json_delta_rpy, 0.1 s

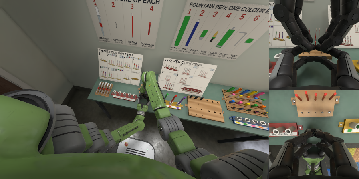R 501 14 86, 0 0 -100, 0 -100 0, 12, tips 19 -14 147, 18 14 146, -18 13 146, -18 -14 146. L 522 16 48, 100 -3 0, -3 -100 0, 0, tips 18 10 130, 18 -5 131, -18 -6 132, -18 6 132. Base. Camera 99 15 840, 51 11 -86, 22 -98 0

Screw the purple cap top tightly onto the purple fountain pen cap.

{"right": {"grip": 0.04, "thumb": {"thumb_x": 0.5, "thumb_y": 3.0, "thumb_z": 0.0}, "index": {"index_x": 0.0, "index_y": -3.0, "index_z": 0.0}, "middle": {"middle_x": 0.0, "middle_y": -2.7, "middle_z": -0.1}, "ring": {"ring_x": 0.0, "ring_y": 2.2, "ring_z": -0.1}}}
